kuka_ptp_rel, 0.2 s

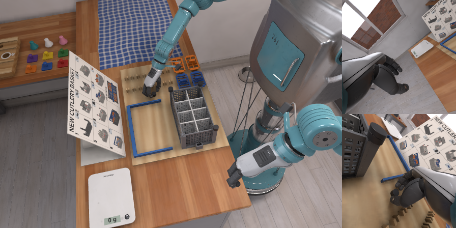R joints 66 39 -97 68 66 -25 18, 560 -237 32, 0 0 -100, 91 42 0, 29, tips 15 25 124, 21 69 125, 4 69 125. L joints 87 73 -64 105 76 -80 30, 480 390 393, 0 0 -100, -100 1 0, 40, tips 15 -19 124, 21 -74 125, 4 -74 125. Torso joints 497. Base. Camera 706 564 1027, -15 -54 -83, -94 34 -5

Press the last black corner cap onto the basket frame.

R: PTP_REL {A1 -0.46, A2 -0.48, A3 -0.02, A4 -0.94, A5 0.31, A6 0.53, A7 -0.52}
R: GRIP(28.7)
L: GRIP(39.9)
